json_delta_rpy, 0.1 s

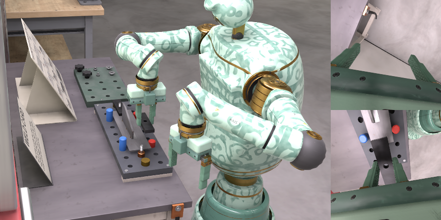R 407 64 166, -1 -1 -100, -100 1 1, 30. L 391 400 196, -1 0 -100, -34 94 0, 110. Base. Camera 837 1431 965, -30 -83 -47, -95 31 6

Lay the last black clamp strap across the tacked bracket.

{"right": {"position": {"x": 0.3, "y": -0.8, "z": -8.5}, "grip": 0.00}}
